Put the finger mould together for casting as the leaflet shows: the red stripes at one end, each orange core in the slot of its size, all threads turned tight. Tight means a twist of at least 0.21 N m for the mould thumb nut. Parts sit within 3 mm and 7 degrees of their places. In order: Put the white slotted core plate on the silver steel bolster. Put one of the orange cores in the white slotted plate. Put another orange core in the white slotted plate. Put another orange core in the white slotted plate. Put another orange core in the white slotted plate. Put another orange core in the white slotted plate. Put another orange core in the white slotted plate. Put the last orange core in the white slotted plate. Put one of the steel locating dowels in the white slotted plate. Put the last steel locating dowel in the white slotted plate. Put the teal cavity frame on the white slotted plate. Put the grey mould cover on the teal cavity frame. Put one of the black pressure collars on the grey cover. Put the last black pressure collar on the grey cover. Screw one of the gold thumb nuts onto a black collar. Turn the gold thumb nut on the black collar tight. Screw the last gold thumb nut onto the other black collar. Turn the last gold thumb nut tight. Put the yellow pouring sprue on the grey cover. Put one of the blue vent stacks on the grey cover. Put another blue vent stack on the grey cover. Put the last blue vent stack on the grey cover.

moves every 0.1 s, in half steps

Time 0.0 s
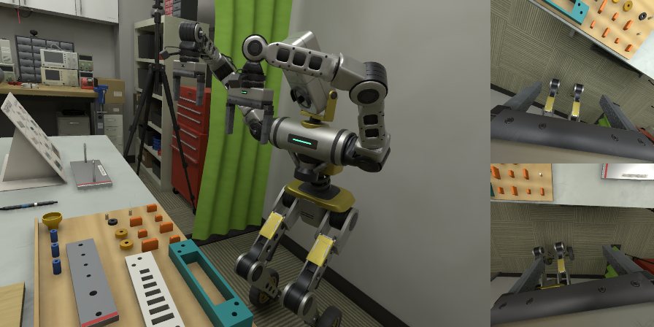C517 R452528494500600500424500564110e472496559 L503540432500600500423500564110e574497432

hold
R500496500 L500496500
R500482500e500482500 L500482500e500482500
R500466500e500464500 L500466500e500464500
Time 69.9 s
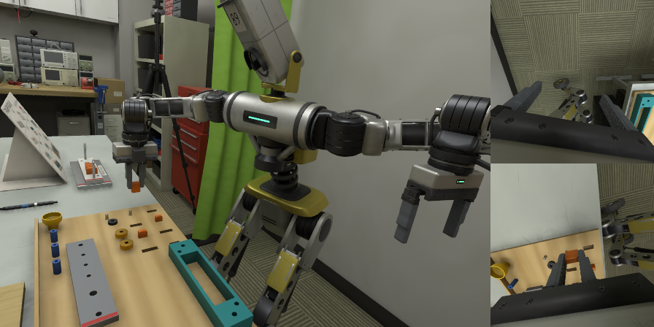C517 R425586444500600500581500558023e408538514 L588560362500600500406500467110e637519414

R422488575
R422488575
R424488574
R422486575
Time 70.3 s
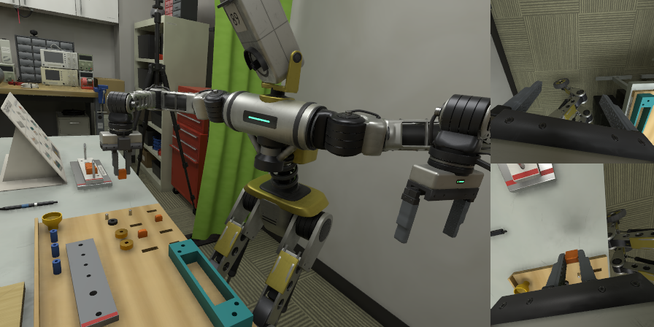C517 R409584460500600500582500558023e415531532 L588560362500600500406500467110e637519414

R422486575
R422488575
R424488574
R424486574
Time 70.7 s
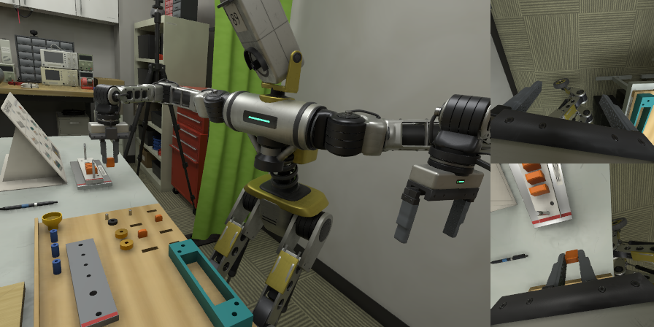C517 R392581476501600500582500558023e422526542 L588560362500600500406500467110e637519414

R422486575
R422488575
R424488576
R424488574
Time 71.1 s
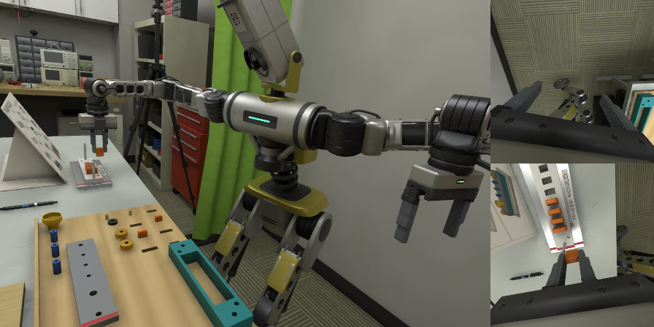C517 R376578492501600499582500558023e425523545 L588560362500600500406500467110e637519414

R424496574
R426506569
R436526560
R446546551
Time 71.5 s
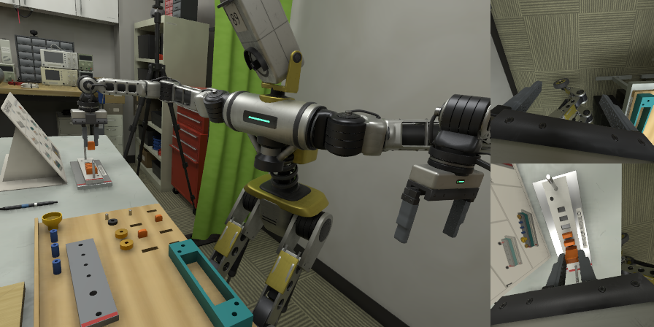C517 R361579507501600499582500558023e423525543 L588560362500600500406500467110e637519414

R461564536
R475570522
R488562510
R497544503
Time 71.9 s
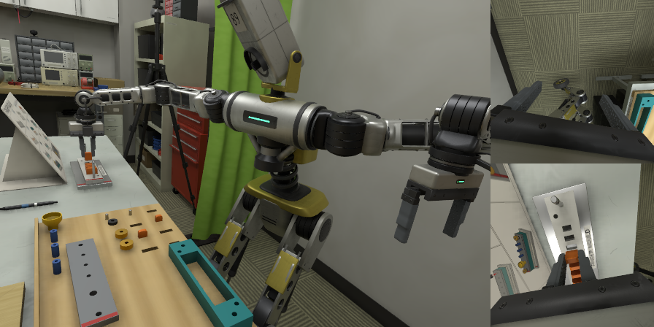C517 R355593513501600500582500558023e420527540 L588560362500600500406500467110e637519414

R500524500
hold
hold
hold
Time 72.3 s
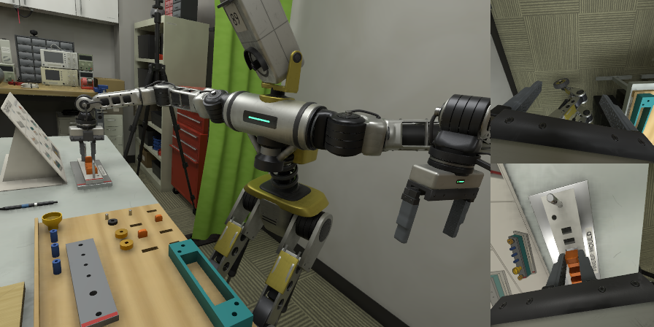C517 R355596513500600500582500558023e420528540 L588560362500600500406500467110e637519414

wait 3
R499502498
R499506498
R499508498
R500510500
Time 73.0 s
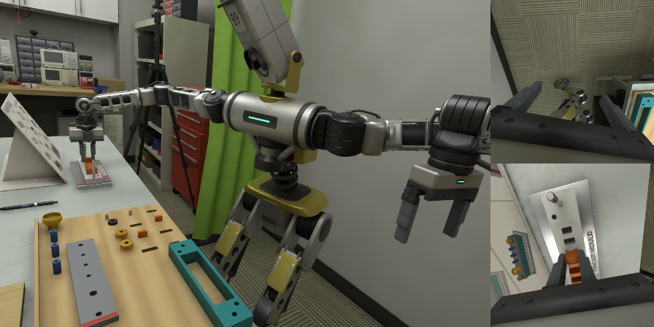C517 R355597513500600500582500558023e420528540 L588560362500600500406500467110e637519414

R500510500
R500510500
R500510500
R500512500
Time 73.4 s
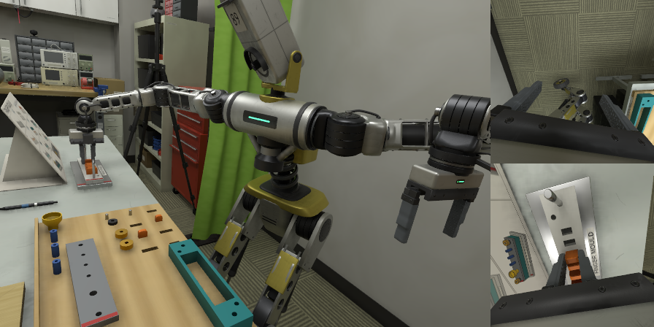C517 R355599513500600500582500558023e420528539 L588560362500600500406500467110e637519414

R500510500
R500510500
R500508500
hold
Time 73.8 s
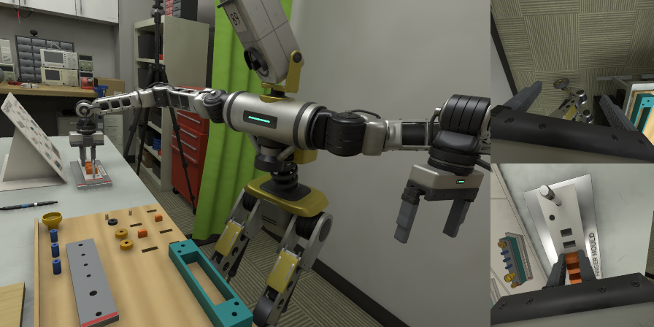C517 R355601512500600500581500558023e419529539 L588560362500600500406500467110e637519414

hold
R498500501500500500511
hold
R500500500
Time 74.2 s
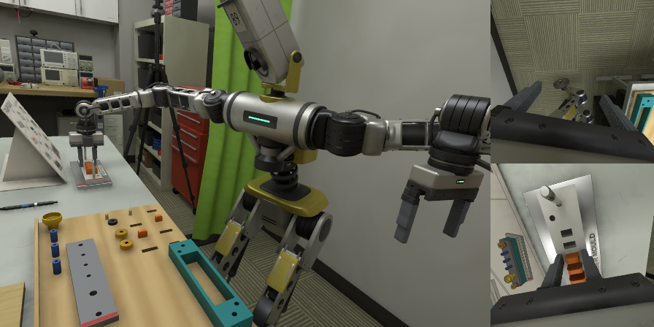C517 R354601513500600500581500558034e419529539 L588560362500600500406500467110e637519414

hold
R500496500
R500482500
R500464500
R507440494
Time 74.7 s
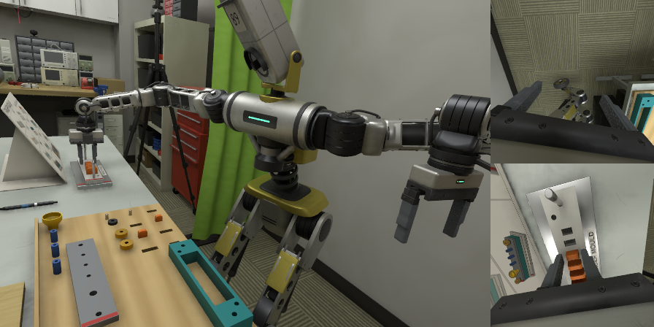C517 R354597513500600500582500558034e420528539 L588560362500600500406500467110e637519414

R514424483
R531426464
R548440444502502499503
R562464428
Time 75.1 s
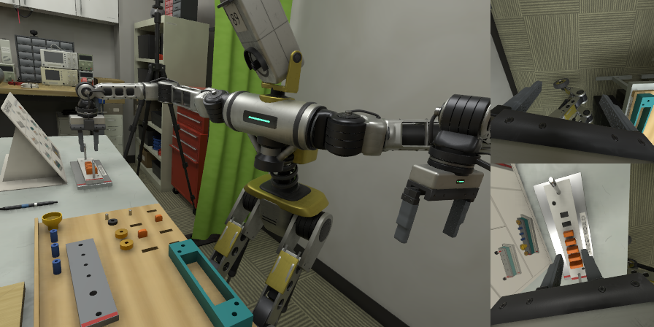C517 R361583505500600500582500558037e422525543 L588560362500600500406500467110e637519414

R569486422
R570502419
R572508417
R572512417
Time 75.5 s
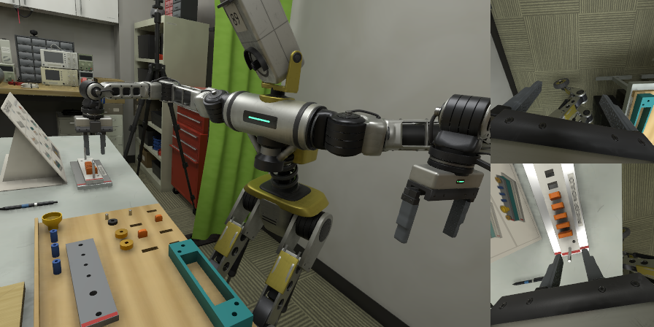C517 R375581488500600501582500557037e422524543 L588560362500600500406500467110e637519414

R572512417
R572510417
R572510417
R570512419
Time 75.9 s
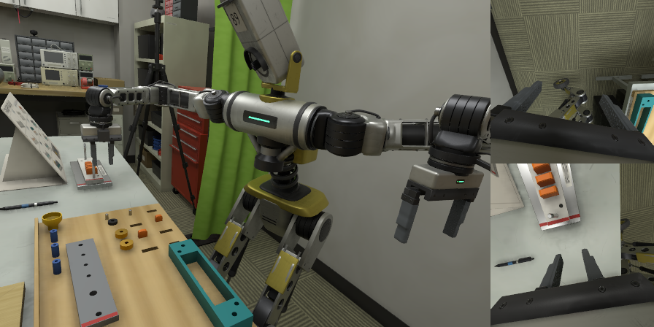C517 R391584471500600501582500557037e418529537 L588560362500600500406500467110e637519414

R570512419
R572510417e468534440
R572510417e469534430
R570510417e471536423
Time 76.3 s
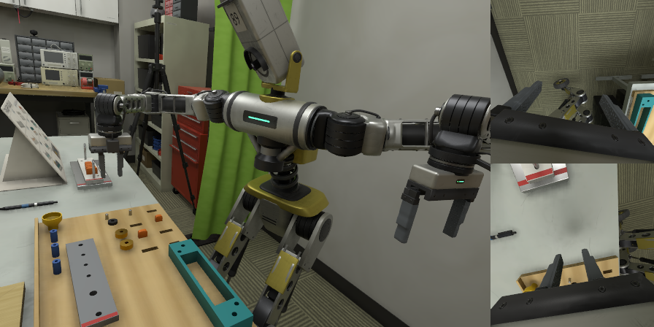C517 R406586453500600501582500557037e411536524 L588560362500600500406500467110e637519414

R570510419e476536415
R570510419e480534410
R572510419
R572512419
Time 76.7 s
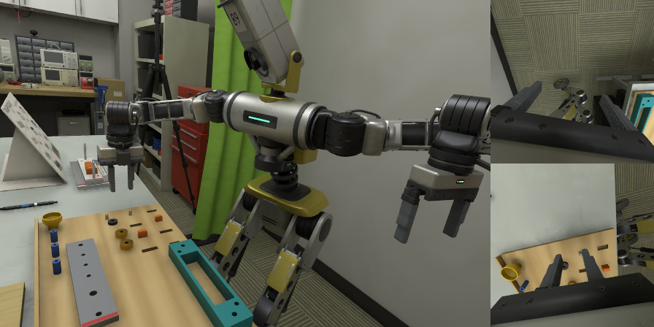C517 R421588436500600501582500557037e407544505 L588560362500600500406500467110e637519414

R570510417
R568512420
R568516424
R561522430
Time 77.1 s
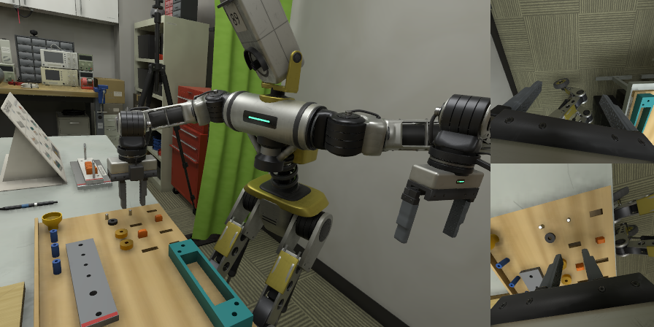C517 R436591418500600501582499557037e408550483 L588560362500600500406500467110e637519414

R553526437
R537530456
R521530477
R508520491
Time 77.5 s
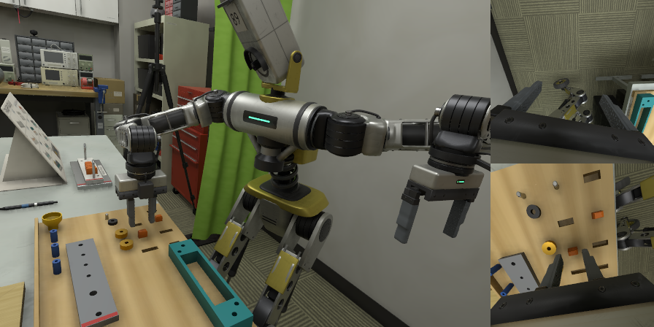C517 R444597409500600501582499557037e412554472 L588560362500600500406500467110e637519414

hold
hold
hold
hold
R500510500498500501500
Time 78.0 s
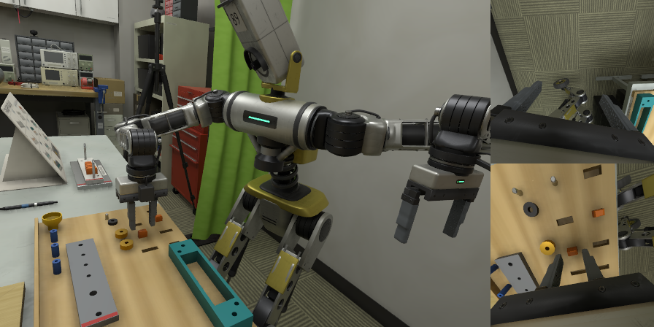C517 R444598408500600501582500557037e413554472 L588560362500600500406500467110e637519414

R502522499
R500528500
R500526500
R500518500
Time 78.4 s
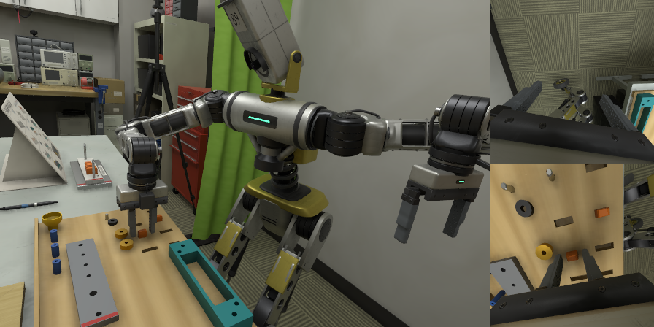C517 R444603408500600500582500557037e413556473 L588560362500600500406500467110e637519414

R500510500
hold
hold
R500500500500500500473
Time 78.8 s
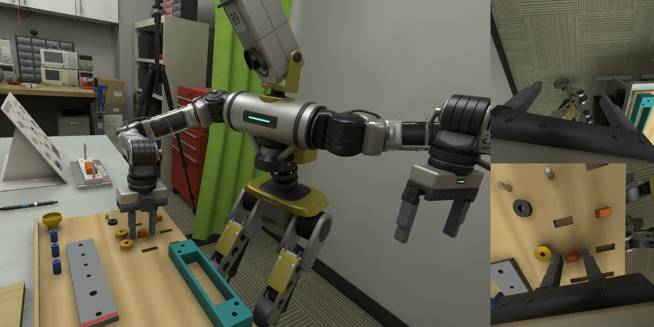C517 R444604408500600500582500557037e413557473 L588560362500600500406500467110e637519414

hold
hold
hold
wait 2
R500482500
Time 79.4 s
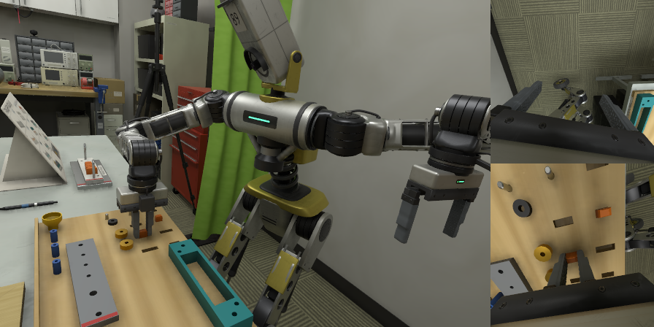C517 R444604408500600500582500557020e413557473 L588560362500600500406500467110e637519414

R495462506
R479448523
R461446545
R444452564
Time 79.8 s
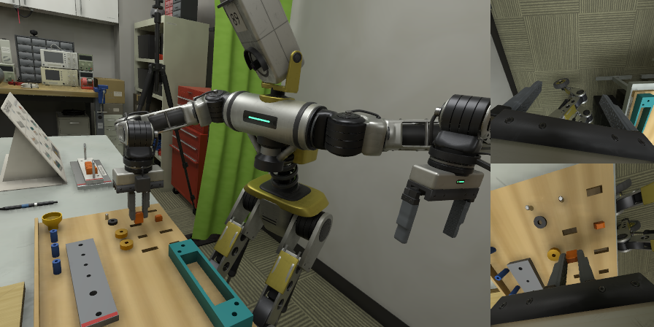C517 R439593415500600499582501557020e410552478 L588560362500600500406500467110e637519414

R435466577
R430476583
R428480583
R428482583
